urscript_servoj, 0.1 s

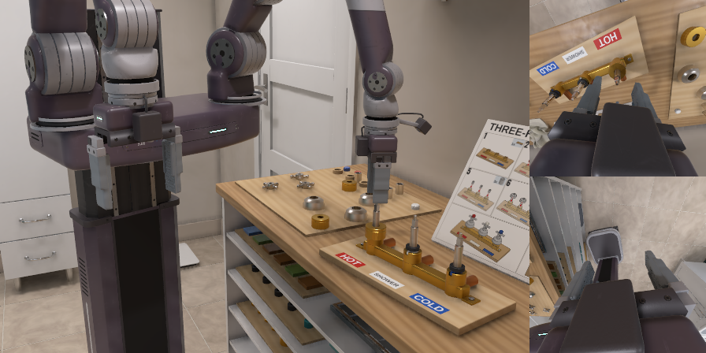R joints 3 8 21 120 0 31 -3, 358 -207 260, 0 0 -100, 0 -100 0, 94. L joints 20 25 31 108 0 17 -151, 372 302 150, 0 0 -100, -75 66 0, 56. Torso joints 845. Base. Camera 1013 -526 491, -74 61 -29, 64 77 -1
servoj([0.0596, 0.1371, 0.3632, 2.0992, -0.0021, 0.5435, -0.0578]) # right
rq_move(0) # right
servoj([0.3510, 0.4369, 0.5339, 1.8768, 0.0048, 0.2881, -2.6431]) # left
rq_move(102) # left
set_torso([0.845])
set_base([0.000, 0.000, 0.0000])

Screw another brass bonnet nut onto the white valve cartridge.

servoj([0.0591, 0.1390, 0.3627, 2.0968, -0.0017, 0.5442, -0.0576]) # right
servoj([0.3685, 0.3689, 0.5194, 1.9269, -0.0014, 0.3338, -2.4889]) # left
